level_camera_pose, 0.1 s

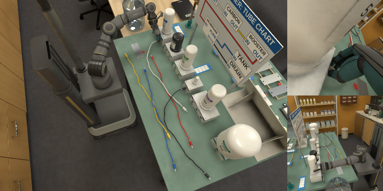R 107 996 905, 14 99 -8, 24 -11 -97, 6, tips 11 32 103, 19 51 105, 4 51 106. Base. Camera 1043, 0 91 41, 100 0 0
R527749476514599492524489403006t500500500i500500500m500500500 B500500500

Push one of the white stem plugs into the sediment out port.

R526749476514599493525489404000t507531483i498480491m500481490
